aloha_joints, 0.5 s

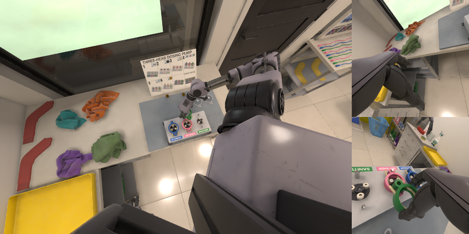R joints -46 59 121 80 -43 -68, 204 -351 941, 0 0 -100, 29 96 0, 70, tips 15 2 125, 24 87 125, 5 87 125, -12 43 56, -28 40 51. L joints -39 3 143 13 -69 -19, 249 239 1022, 0 0 -100, -94 34 0, 96, tips 15 12 123, 26 -105 124, 5 -106 125, -16 -106 122, -40 -102 103. Torso joints 648. Base. Camera 177 -49 1732, 10 -30 -95, -94 -33 0
[-0.688, 0.045, 2.501, 0.234, -1.200, -0.325, 1.00, 0.015, 0.012, 0.123, 0.026, -0.105, 0.124, 0.005, -0.106, 0.125, -0.016, -0.106, 0.122, -0.040, -0.102, 0.103, -0.800, 1.029, 2.110, 1.392, -0.742, -1.186, 0.73, 0.015, 0.002, 0.125, 0.024, 0.087, 0.125, 0.005, 0.087, 0.125, -0.012, 0.043, 0.056, -0.028, 0.040, 0.051, 0.648, 0.000, 0.000, 0.000]

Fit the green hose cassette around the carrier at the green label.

[-0.688, 0.042, 2.501, 0.231, -1.201, -0.329, 1.00, 0.015, 0.012, 0.123, 0.026, -0.105, 0.124, 0.005, -0.106, 0.125, -0.016, -0.106, 0.122, -0.040, -0.102, 0.103, -0.859, 1.098, 2.122, 1.441, -0.697, -1.240, 0.58, 0.017, 0.032, 0.123, 0.023, 0.071, 0.125, 0.005, 0.070, 0.122, -0.012, 0.043, 0.056, -0.027, 0.040, 0.051, 0.647, 0.000, 0.000, 0.000]
